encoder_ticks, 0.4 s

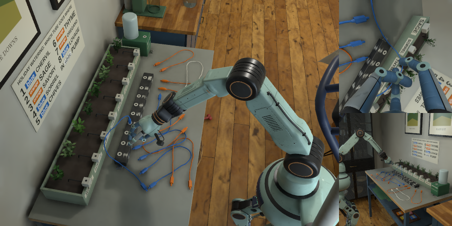R joints 16 31 104 90 32 -106, 619 -55 967, 64 33 -69, 72 6 69, 25, tips 0 26 109, 15 9 146, -15 9 147. Torso joints 275. Base. Camera 342 663 2072, 11 -63 -77, -98 -17 1
2232,2397,3229,3071,2408,847,25,0,26,109,15,9,146,-15,9,147,275,0,0,2048

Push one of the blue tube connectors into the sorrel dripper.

2191,2395,3174,2749,2372,1288,24,0,26,109,15,9,147,-15,9,147,275,0,0,2048
